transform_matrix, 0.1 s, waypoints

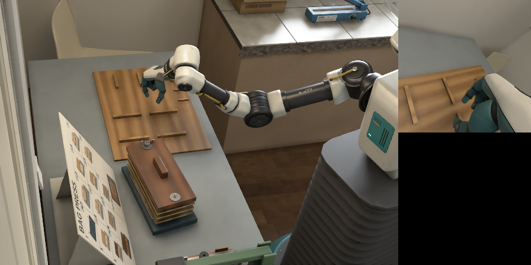R 592 -516 143, 0 0 -100, 42 -91 0, 19, tips 15 23 124, 15 70 126, 7 44 75, -10 41 66, -21 39 60. Base. Camera 1247 706 1251, -43 -61 -67, -87 48 12
matrix: 0.906 0.424 -0.001 0.592 0.424 -0.906 -0.005 -0.516 -0.003 0.004 -1.000 0.143; gripper: 0.019; thumb: 0.015 0.023 0.124; index: 0.015 0.070 0.126; middle: 0.007 0.044 0.075; ring: -0.010 0.041 0.066; little: -0.021 0.039 0.060
base: 0.000 0.000 0.000

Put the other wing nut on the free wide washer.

matrix: 0.990 0.144 -0.005 0.520 0.144 -0.990 -0.002 -0.594 -0.005 0.002 -1.000 0.125; gripper: 0.018; thumb: 0.015 0.024 0.124; index: 0.015 0.070 0.125
